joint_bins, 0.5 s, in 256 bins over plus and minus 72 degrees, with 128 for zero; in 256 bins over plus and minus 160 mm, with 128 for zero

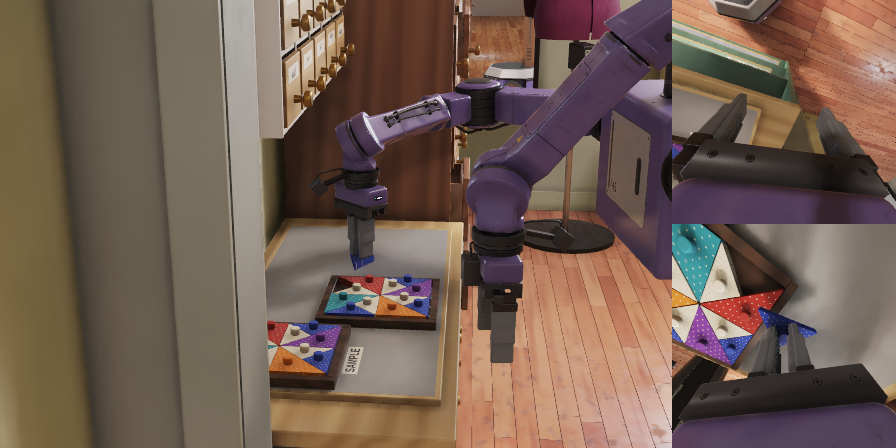R joints 88 43 89 91 -58 -106 -137, 546 -198 75, 0 0 -100, 62 -79 0, 15. L joints 168 17 -6 129 -12 -47 21, 389 309 125, 0 0 -100, 0 100 0, 94. Torso joints 707. Base. Camera 612 1492 666, -1 -95 -31, -100 2 -2

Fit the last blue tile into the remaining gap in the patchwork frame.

127 109 126 110 126 132 143 35 127 128 128 128 127 130 128 255 131 128 128 128
